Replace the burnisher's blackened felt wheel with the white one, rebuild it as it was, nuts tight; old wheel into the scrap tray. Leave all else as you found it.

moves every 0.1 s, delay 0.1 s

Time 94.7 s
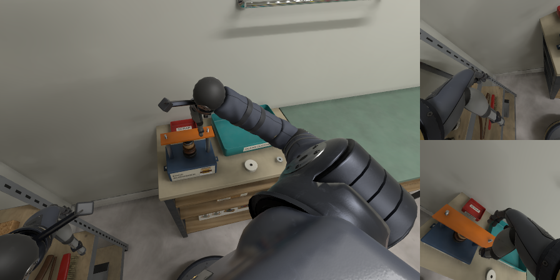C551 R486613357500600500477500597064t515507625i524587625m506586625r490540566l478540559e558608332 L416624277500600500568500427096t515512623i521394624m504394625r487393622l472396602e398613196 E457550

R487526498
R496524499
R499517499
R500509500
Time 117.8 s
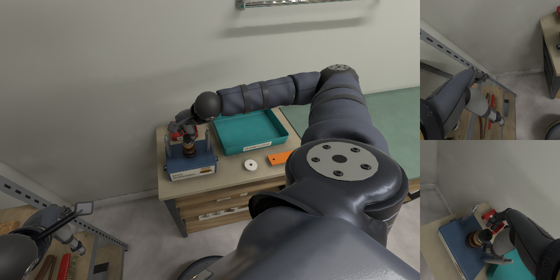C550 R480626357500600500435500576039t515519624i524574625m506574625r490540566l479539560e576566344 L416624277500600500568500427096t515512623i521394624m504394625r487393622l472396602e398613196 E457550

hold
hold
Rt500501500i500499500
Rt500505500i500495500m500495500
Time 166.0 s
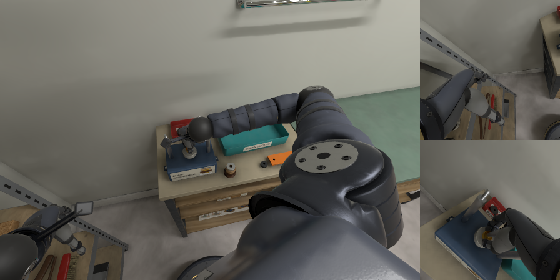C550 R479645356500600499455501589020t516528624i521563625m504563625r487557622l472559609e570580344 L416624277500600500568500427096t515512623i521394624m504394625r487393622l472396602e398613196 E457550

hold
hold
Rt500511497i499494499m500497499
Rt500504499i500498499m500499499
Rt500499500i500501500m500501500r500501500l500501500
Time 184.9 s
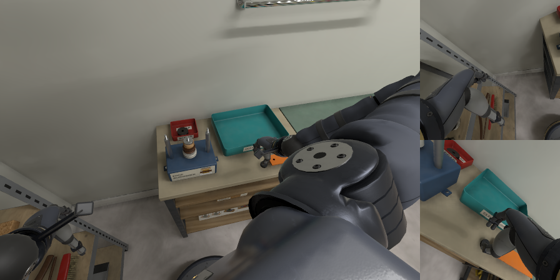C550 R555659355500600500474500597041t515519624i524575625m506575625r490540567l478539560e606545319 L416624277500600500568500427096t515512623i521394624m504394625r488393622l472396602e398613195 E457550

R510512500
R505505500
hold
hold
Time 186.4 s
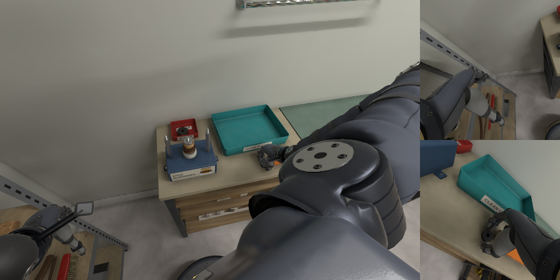C551 R560670355500600500475500597041t515518624i524575625m506575625r490540567l478539560e603551323 L416624277500600500568500427096t515512623i521394624m504394625r487393622l472396602e398613195 E457550

hold
Rt500505500i500495500m500495500
hold
Rt500505500i500495500m500495500
Rt500504500i500495500m500495500
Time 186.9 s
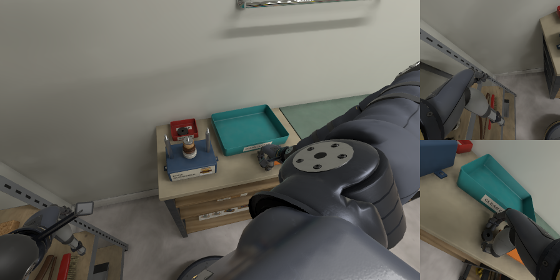C550 R560670355500600500475500597035t515522624i524572625m506571625r490540567l478539560e603551323 L416624277500600500568500427096t515512623i521394624m504394625r487393622l472396602e398613196 E457550

Rt500504500i500495500m500495500
Ri500495500m500495500
Rt500499500i500497500m500498500
Rt500506499i500497499m500498499r500500499l501500499
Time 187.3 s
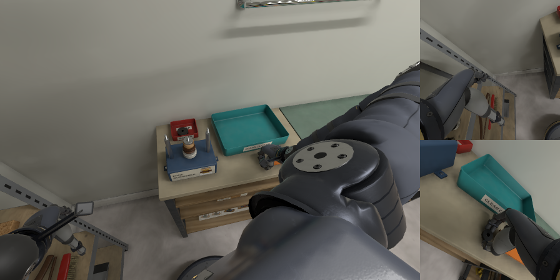C550 R560670355500600500475500597027t515524625i524566626m506566626r490540567l478539560e603551323 L416624277500600500568500427096t515512623i521394624m504394625r487393622l472396602e398613196 E457550

Rt501513497i499495498m500496498r500500497l501500497
Rt502519495i499493498m500493497
R500495500r500500497
R500486500i499491498m499492497r500500497l501500497
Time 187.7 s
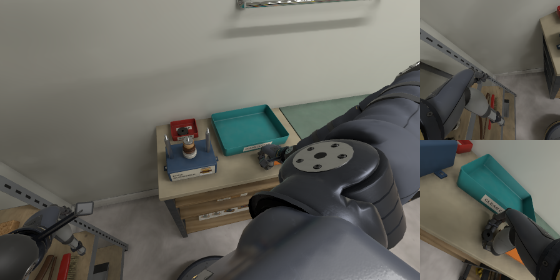C550 R560670355500600500475500597024t515526624i524566625m506566625r490540564l479539558e603551323 L416624277500600500568500427096t515512623i521394624m504394625r487393622l472396602e398613196 E457550

R498474499500499500500t501516496r500500497
R495461500500498500500r500500497
R491453500500497500500r500500497l500500498
R485451500500496500500
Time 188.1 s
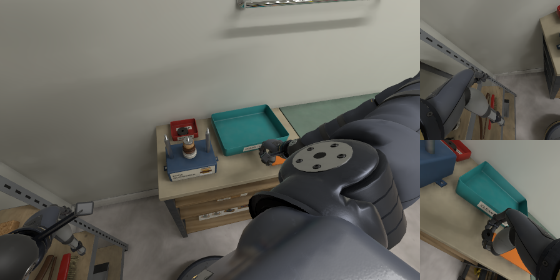C550 R559656355500600500473500596024t515527624i524566625m506566625r490540561l479539555e608540314 L416624277500600500568500427096t515512623i521394624m504394625r487393622l472396602e398613195 E457550

R478452500500494500500r500501497l500500498
R473455501500493500500
R469458501500493500500
R464461501500493501500r499501499l500501499
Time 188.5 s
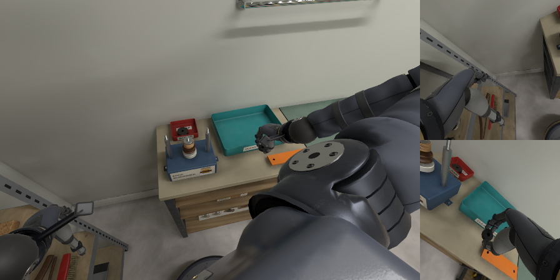C550 R550638355500600500465500594024t515527624i524566625m506566625r491540558l479539553e607530310 L416624277500600500568500427096t515512623i521394624m504394625r487393622l472396602e398613196 E457550

R460465502500492501500
R458468502500492500500
R455472502500492500500r500501499l500501499
R452475501500492501500
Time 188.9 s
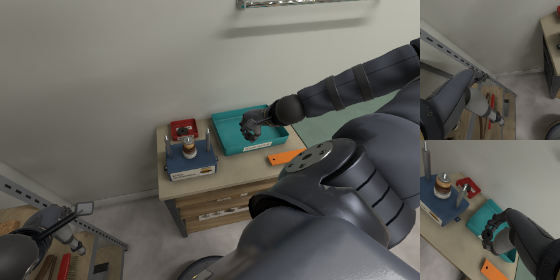C550 R531621356501600500453500588024t515527624i524566625m506565625r490541557l479540552e601522315 L416624277500600500568500427096t515512623i521394624m504394625r487393622l472396602e398613196 E457550

R451479502500492501500
R449483502500492500500r500502499l500501500e492540531
R452487502500493501500e493559531
R458492502500494501500
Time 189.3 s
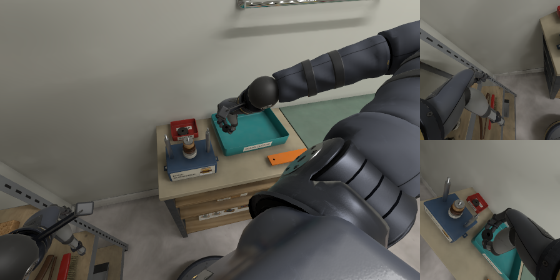C550 R512613356501600500444501583024t515527624i524566625m506565625r490542556l478541551e599531324 L416624277500600500568500427096t515512623i521394624m504394625r487393622l472396602e398613196 E457550

R463495503501496501500
R461501502500496501500e469593520
R454507501500495500500e453581520
R455516500501496500500
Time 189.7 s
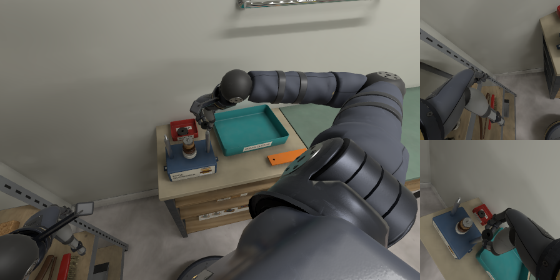C550 R492612357499600499437500578024t515527624i524566625m506565625r490543556l478542551e585577337 L416624277500600500568500427096t515512623i521394624m504394625r487393622l472396602e398613196 E457550

R467525499501498500500
R482525499500499500500
R494518499
R500511499
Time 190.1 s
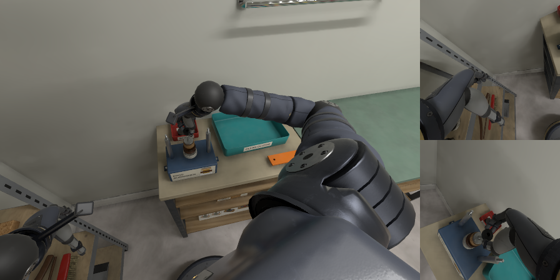C550 R480621357500600500435501576024t515527624i524566625m506566625r490543556l478542551e576588338 L416624277500600500568500427096t515512623i521394624m504394625r487393622l472396602e398613196 E457550

hold
hold
hold
hold
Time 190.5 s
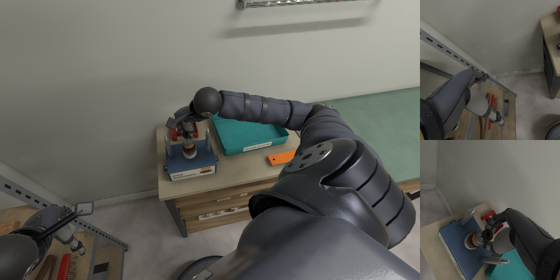C550 R480623357500600500435500576024t515527624i524566625m506565625r490543556l478542551e576589337 L416624277500600500568500427096t515512623i521394624m504394625r487393622l472396602e398613196 E457550

hold
R501500500
R501502500t500516496m501493498
R501504499
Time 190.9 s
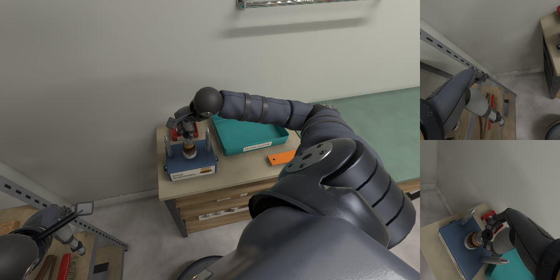C550 R480623357500600500435500576024t515527624i524566625m506566625r490543556l478542551e576589337 L416624277500600500568500427096t515512623i521394624m504394625r487393622l472396602e398613196 E457550

R501506499
R500507500
R500508500
hold
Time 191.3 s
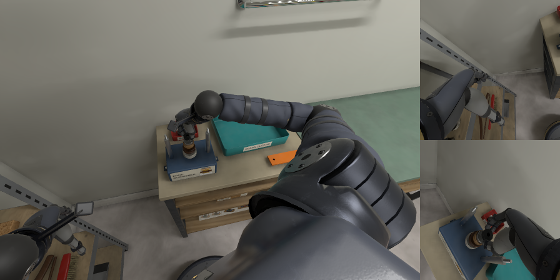C550 R480626357500600500435500576024t514527624i524566625m507566625r490543556l478542551e577589337 L416624277500600500568500427096t515512623i521394624m504394625r487393622l472396602e398613196 E457550

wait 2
Rt501508498i499495499m500496499
R500500500t500500499i500499500m500499500
Rt500498500i500502500m500502500
Rt500498500i500503500m500503500
Rt500497500i500504500m500504500
Rt500494500i500507500m500507500r500499502l500499501
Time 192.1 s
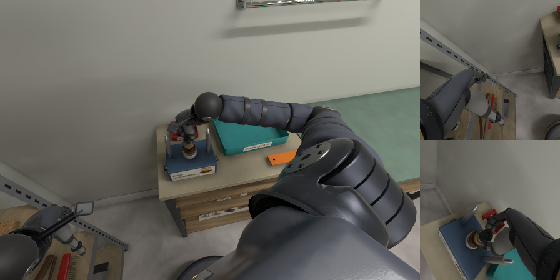C550 R480626357500600500435500576030t514524624i524569626m507569626r490543556l478542551e577589336 L416624277500600500568500427096t515512623i521394624m504394625r487393622l472396602e398613196 E457550

Rt501496500r500496504l500500503
Rr500499505l500499504
Rm499501500r500499503l501497504
Rr500501505l501498505
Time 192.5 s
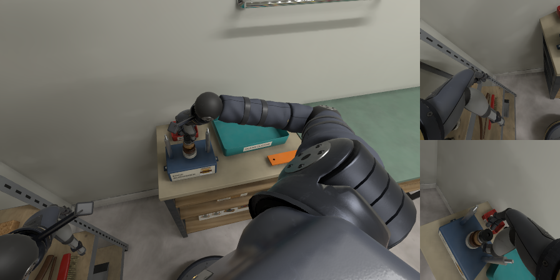C550 R480627357500600500435500576040t515520624i524574626m507575626r490541560l478540555e577589336 L416624277500600500568500427096t515512623i521394624m504394625r487393622l472396602e398613196 E457550

R502500510
R506500529
R494500521r500500502l500500502
R467500486
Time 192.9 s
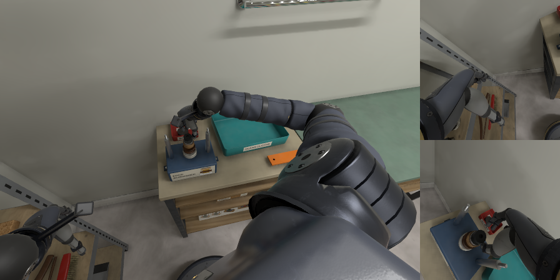C550 R480627364500600500435500576041t514519624i524574626m506575626r490541564l478539559e576589337 L416624277500600500568500427096t515512623i521394624m504394625r487393622l472396602e398613196 E457550

R468500460r500499501
R494499450t515506502r500499501
R526499474t513511501
R548500513t503503500e555453493
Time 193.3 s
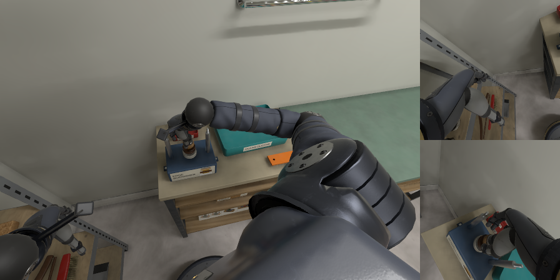C550 R479627350500600500435500576040t516519625i524574626m506575626r490540566l478539560e576592336 L417624277500600500568500427096t515512623i521394624m504394625r487393622l472396602e399613196 E457550

R538500540t499500500e538458497
R508502548t498499500i499498500m497486498
R473501524i497492499m500496499 L502500502
R449501485i499498500
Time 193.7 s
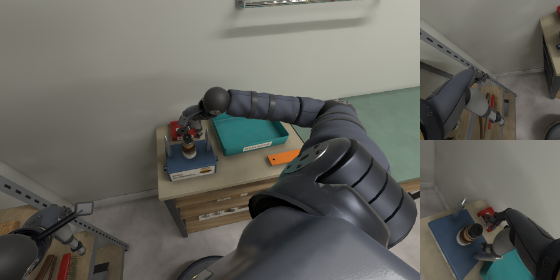C551 R480627364499600499435500576039t515520625i524574626m506574625r490540566l478539560e576588336 L416624277499600500568500427096t515512623i521394624m504394625r488393622l472396602e397613195 E457550

R460500459 L496501498
R494498449t514506501
R528499475t513512500
R550501515t503503500 L501499499
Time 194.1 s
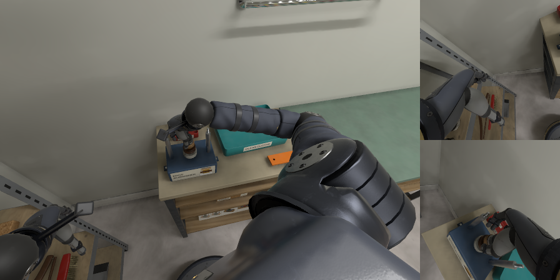C550 R476627349500600500434500575040t514518624i524574626m506574625r490540566l478539560e571595337 L416624277500600500568500427096t515512623i521394624m504394625r487393622l472396602e399613196 E457550

R538501541t500501500 L503499502
R507502549t498499500m497486498
R473501524i498493499m499496499e467523510
R451500484i500499499
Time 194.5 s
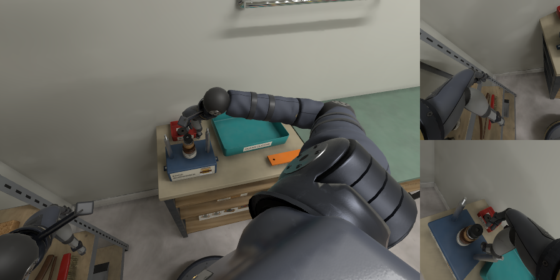C551 R480627364499600499435500576038t515520624i524574626m507573625r490540566l478539560e576588336 L416624277499600500568500427096t515512623i521394624m504394625r488393622l472396602e397613195 E457550

R461499459m500501500
R493498449t514505501i500501500
R527498475t513511500 L498500497
R550500515t503503500
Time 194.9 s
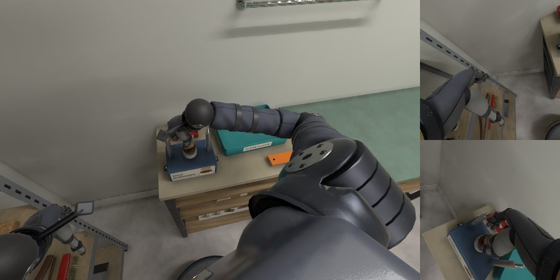C550 R479627350500600500435500576040t515519624i524574625m507575625r490540566l478539560e576592336 L416624277500600500568500427096t515512623i521394624m504394625r487393622l472396602e399613196 E457550

R538501541
R507503549t498499500m497486498
R473501524i498492499m499495499 L503500502
R451500484i500498500m500499500
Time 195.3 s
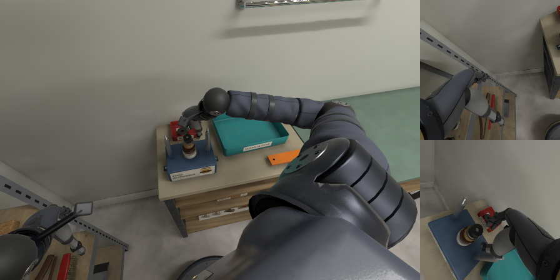C551 R483628364500600500435500576039t516520624i524575625m507574625r490540566l478539560e581585335 L416624277500600500568500427096t515512623i521394624m504394625r487393622l472396602e397613195 E457550

R461499459
R493498450t514505501
R528499476t511510501e533481494 L498499497
R550501515t502503500e555451494
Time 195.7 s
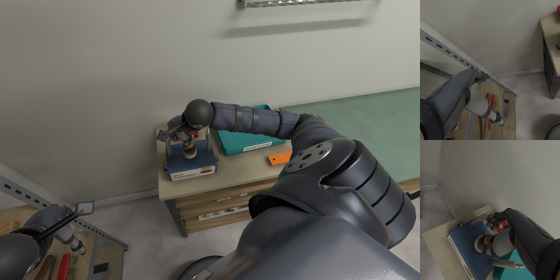C550 R479627350500600500435500576040t515519624i524574625m507574625r490540566l478539560e576593336 L416624277500600500568500427096t515512623i521394624m504394625r487393622l472396602e399613196 E457550

R538501541t500501500e538459497 L503499502
R508502549m496486498
R474500525i498492499 L503500502
R450500485i500499500m499499500
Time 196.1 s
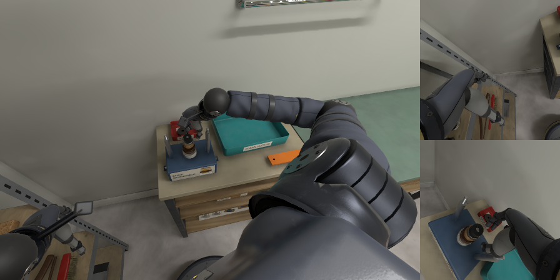C551 R481628364499600499435500576038t516520624i524574625m506573625r490540566l478539560e576588336 L416624277499600500568500427096t515512623i521394624m504394625r488393622l472396602e397613195 E457550

R461500459 L497501498
R493498449m500501500 L497500497
R527499475t513511501
R549501515t503503500
